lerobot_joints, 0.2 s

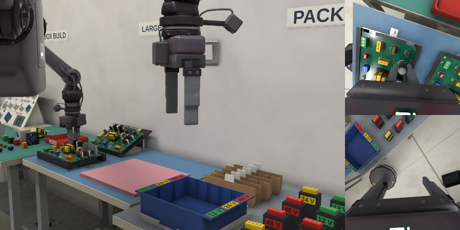R joints -4 126 0 113 -69 30 121, 389 -424 321, 0 0 -100, 0 -100 0, 110. L joints 68 110 -112 100 -47 1 32, 190 579 48, 0 0 -100, 72 69 0, 24. Torso joints 810. Base. Camera 230 -999 409, 24 96 -16, 97 -24 0
{"right_j1.pos": -4.4, "right_j2.pos": 125.9, "right_j3.pos": -0.2, "right_j4.pos": 113.5, "right_j5.pos": -69.3, "right_j6.pos": 30.4, "right_j7.pos": 120.5, "right_grip.pos": 100, "left_j1.pos": 68.2, "left_j2.pos": 110.3, "left_j3.pos": -111.6, "left_j4.pos": 99.8, "left_j5.pos": -47.0, "left_j6.pos": 0.7, "left_j7.pos": 32.2, "left_grip.pos": 21, "t1.pos": 810.2, "forward.pos": 0.0, "left.pos": 0.0, "turn_left.pos": 0.0}

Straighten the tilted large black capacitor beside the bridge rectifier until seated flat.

{"right_j1.pos": -4.2, "right_j2.pos": 125.9, "right_j3.pos": -0.2, "right_j4.pos": 113.5, "right_j5.pos": -69.4, "right_j6.pos": 30.4, "right_j7.pos": 120.5, "right_grip.pos": 100, "left_j1.pos": 68.1, "left_j2.pos": 110.5, "left_j3.pos": -111.5, "left_j4.pos": 100.0, "left_j5.pos": -47.0, "left_j6.pos": 0.6, "left_j7.pos": 32.2, "left_grip.pos": 35, "t1.pos": 810.0, "forward.pos": 0.0, "left.pos": -0.1, "turn_left.pos": 0.0}
